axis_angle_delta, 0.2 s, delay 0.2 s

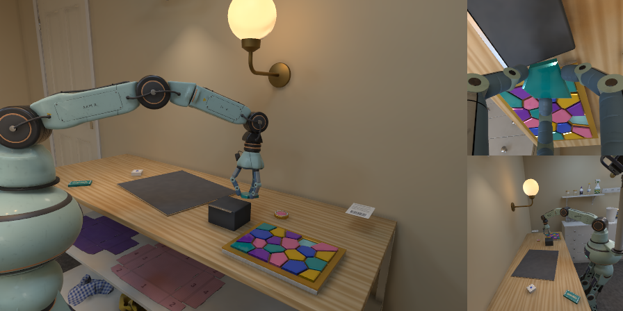R 497 -445 128, -14 0 -99, 58 -81 -8, 42, tips 0 -30 146, 25 14 146, -25 15 146. Base. Camera -329 -971 493, 79 57 -23, 59 -81 2

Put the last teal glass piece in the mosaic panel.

position: 0.0 -0.1 0.0; rotation: 0.90 -0.38 0.22 0.2; gripper: 2.7; thumb: 0.0 0.8 -0.3; index: -1.1 -0.6 -0.5; middle: 1.0 -0.5 -0.4
base: -0.2 -3.9 0.0
